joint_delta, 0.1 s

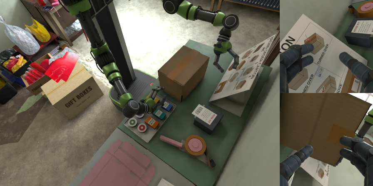R joints 28 11 72 50 -83 -131, 533 -221 137, 14 99 -10, -44 15 88, 44, tips 0 -31 145, 12 30 147, -12 30 146. L joints -2 41 50 47 -90 -11, 786 29 239, 62 -66 -43, -75 -35 -55, 43, tips 0 31 145, 12 -30 147, -12 -29 146. Torso joints 684. Base. Camera 849 -660 1007, -42 35 -84, 80 57 -16

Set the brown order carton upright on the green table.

R482494470571516481501t500500500i500501500m500500500 L557469482513522213501t500500500i500500500m500500500 B500500500
